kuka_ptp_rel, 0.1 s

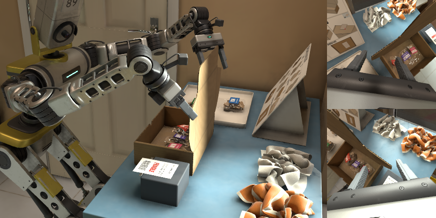R joints 102 36 -66 55 -82 85 -24, 627 -225 249, 43 47 -77, 73 -68 -1, 76. L joints 97 33 -57 67 -93 86 -8, 613 164 248, 46 -44 -77, -68 -73 1, 76. Torso joints 231. Base. Camera 930 -1190 717, -32 85 -42, 93 36 1

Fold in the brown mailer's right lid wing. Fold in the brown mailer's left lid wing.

R: PTP_REL {A1 -0.99, A2 -1.07, A3 -0.30, A4 -0.55, A5 -0.43, A6 -1.34, A7 -0.05}
L: PTP_REL {A1 -0.81, A2 -1.13, A3 -0.51, A4 -1.12, A5 -0.62, A6 -1.33, A7 -0.40}
